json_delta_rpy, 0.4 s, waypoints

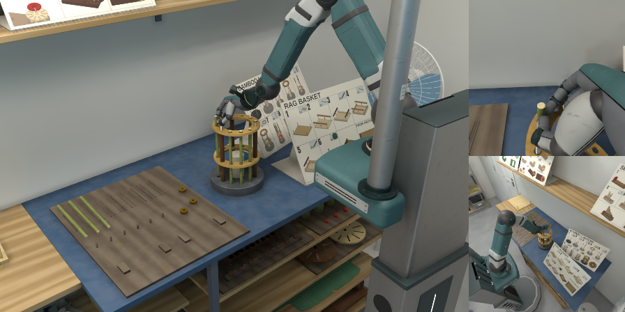R 584 217 1088, 22 57 -79, 94 -34 1, 0, tips 18 36 107, 19 56 108, 7 45 62. Base. Camera -671 949 1764, 74 -47 -48, -54 -84 -2

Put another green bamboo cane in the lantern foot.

{"arm": {"position": {"x": 0.3, "y": 0.0, "z": -0.6}, "rotation": {"roll": 0.0, "pitch": -0.1, "yaw": 0.0}, "grip": 0.15, "thumb": {"thumb_x": -0.9, "thumb_y": -9.9, "thumb_z": 0.0}, "index": {"index_x": -1.0, "index_y": 9.0, "index_z": 0.0}, "middle": {"middle_x": 0.0, "middle_y": -1.0, "middle_z": 6.0}}, "base": {"forward": 0.2, "left": 0.0, "turn_left": 0.0}}
